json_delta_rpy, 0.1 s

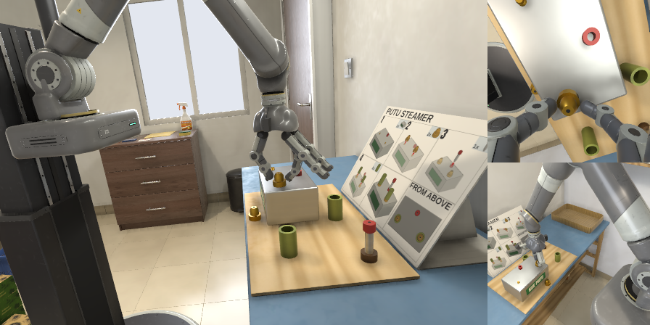R 577 44 943, 0 0 -100, 96 -29 0, 32, tips 0 -28 176, 30 122 160, 0 27 179, -30 122 159. Base. Camera 612 -682 1179, -16 95 -26, 98 14 -11

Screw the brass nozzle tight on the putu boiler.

{"arm": {"position": {"x": -0.4, "y": 0.2, "z": -0.2}, "rotation": {"roll": -0.2, "pitch": -0.2, "yaw": 12.4}}}
